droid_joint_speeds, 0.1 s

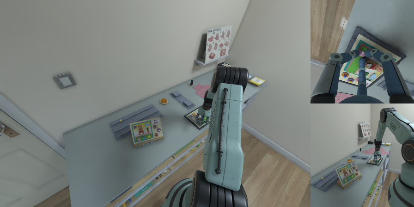R joints 54 53 88 6 37 -59, 315 -463 35, -1 0 -100, 100 -1 -1, 15, tips 0 -16 146, 13 7 146, -13 7 146. Torso joints 312. Base. Camera 38 164 769, 60 -41 -68, -56 -83 0

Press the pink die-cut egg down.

[0.00, 0.00, 0.00, 0.00, 0.00, 0.00, 0.86, 0.000, 0.012, -0.001, 0.000, 0.000, 0.000, 0.000, 0.000, 0.000, 0.000, 0.000, 0.000, 0.00]
